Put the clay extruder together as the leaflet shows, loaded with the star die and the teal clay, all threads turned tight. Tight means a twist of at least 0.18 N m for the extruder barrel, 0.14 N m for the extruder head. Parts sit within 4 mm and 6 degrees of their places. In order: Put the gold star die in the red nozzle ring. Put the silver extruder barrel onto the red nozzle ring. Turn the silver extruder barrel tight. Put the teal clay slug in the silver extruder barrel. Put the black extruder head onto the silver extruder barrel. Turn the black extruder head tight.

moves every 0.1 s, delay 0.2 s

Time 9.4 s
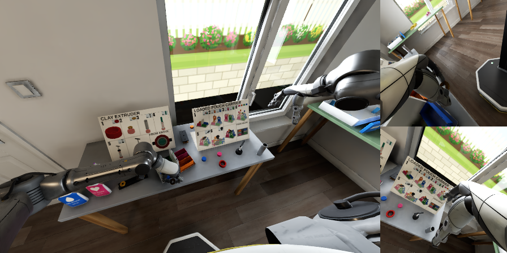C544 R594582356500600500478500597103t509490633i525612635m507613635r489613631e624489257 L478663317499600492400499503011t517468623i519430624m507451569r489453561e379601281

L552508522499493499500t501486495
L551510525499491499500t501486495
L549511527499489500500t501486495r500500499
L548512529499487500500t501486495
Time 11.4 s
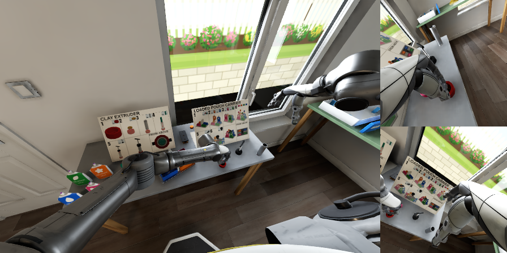C544 R594582356500600500478500597103t509490633i525612635m507613635r489613631e624489257 L549679354508598485412500453000t519456621i520442621m507452570r489455562e452605302

L498488500t499509500i499492500m500499502e496487509
L498484501t498511500i498489500e495482512
L497483502t498511500i498489500r500500501e495479513
L498487501t499508500i499492500e498484509
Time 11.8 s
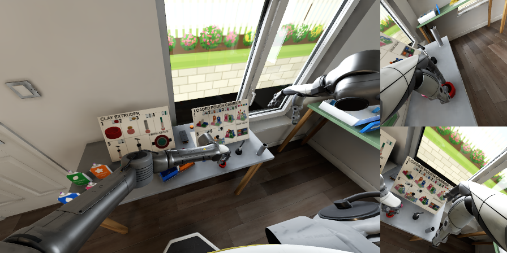C544 R594582356500600500478500597103t509490633i525612635m507613635r489613631e624489257 L549677354508598485412500453000t518461622i519438624m507454579r489456570e451603304

Lt499505500e501492504
hold
L499498498
hold
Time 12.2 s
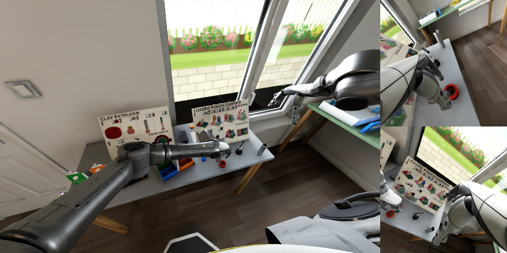C544 R594582356500600500478500597103t509490633i525612635m507613635r489613631e624489256 L548672355508598485412500453019t516474622i517425624m507453580r489456571e449597308

hold
hold
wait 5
Re513513500
Re521523498
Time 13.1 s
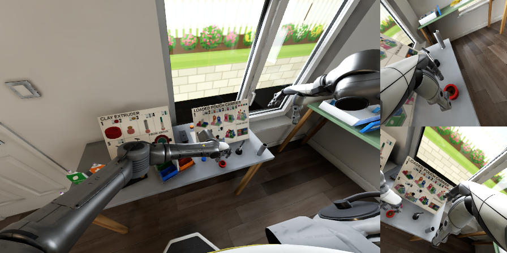C544 R594582356500600500478500597103t509490633i525612635m507613635r489613631e624489256 L548671355508598485412500453019t516474622i517424624m507453580r489456571e449596308

Re521525498
Re518524499 L499499498
Re516523500
Re515521501
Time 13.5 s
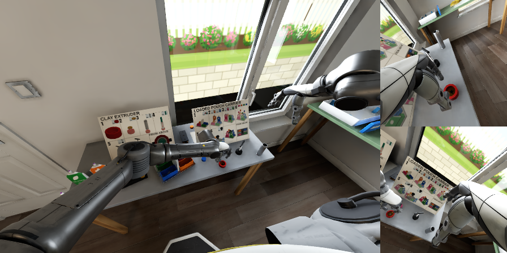C544 R594582356500600500478500597103t509490633i525612635m507613635r489613631e630496255 L548672355508598485412500453019t516474622i517424624m507453580r489456571e449597308

Re513520501
Re511518502
hold
hold
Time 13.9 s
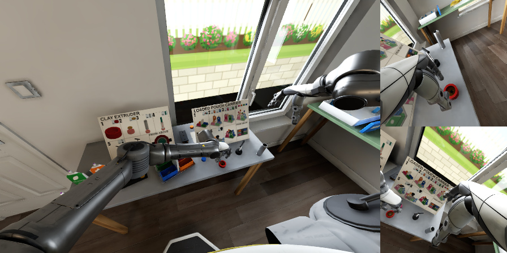C544 R594582356500600500478500597103t509490633i525612635m507613635r489613631e636504254 L548672355508598485412500453019t516474622i517424624m507453580r489456571e449597308

hold
hold
hold
Rr500496501
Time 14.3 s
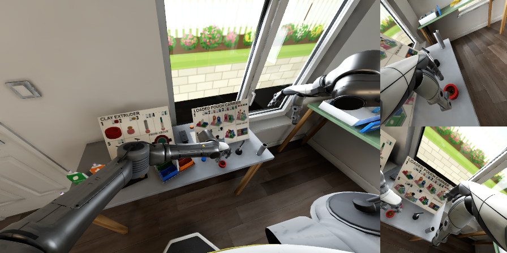C544 R593582356500600500478500597103t509490633i525612635m507613635r489613631e637506254 L548672355508598485412500453019t516474622i517424624m507453580r489456571e448597308

Rr499475498
Ri501500500r499439478
Rr500437450
Rr502462445
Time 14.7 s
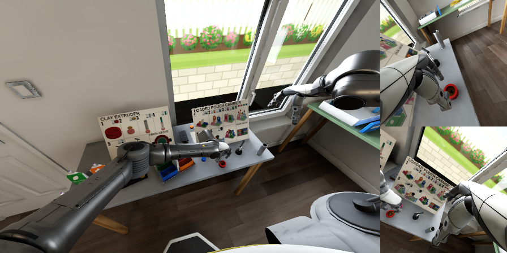C544 R594582356500600500478500597103t509490633i525612635m507613635r488605632e637506254 L548672355508598485412500453019t516474622i517424624m507453580r489456571e449597308

Rr502490463
hold
Rr500500496
Li500499500
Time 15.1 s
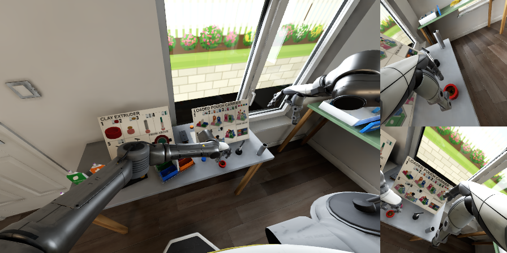C544 R594582356500600500478500597103t509490633i526612635m507613635r489543574e637506254 L548672355508598485412500453019t516474622i517424624m507453580r489456571e449597308

Lt499504504i499494505
Lt497515510i498481511
Lt495527511i499475511
Lt494530506i500473505
Li501486500
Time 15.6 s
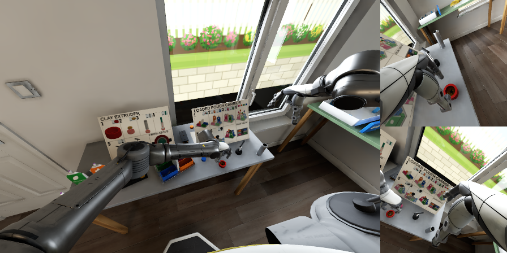C544 R594582356500600500478500597103t509490633i526612635m507613635r489544572e637506254 L548672355508598485412500453036t513484630i515410633m507453580r489456571e449597308

Li501491499
Lt499503499
hold
hold
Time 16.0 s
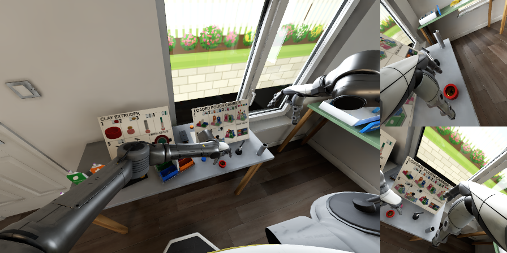C544 R594582356500600500478500597103t509490633i526612635m507613635r489544572e637506254 L548672355508598485412500453072t509509633i516389634m507453580r489456571e449597308

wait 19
R499504502500503500500t501505501i500496501m500497500 L499499499498496498500t501495501i500508501e500497502
R498510506500506500500t501508501i500493501m500493500 L498499499496492497500t501491501i499511501e497494503
R497521513501511500500t502511500i500490500m500490500 L495500500493485495500t502489501i500513501e492496503
R496531519501516500500t502510500i500490500m500490500 L493501500489479492500t502489500i500510500e486509496
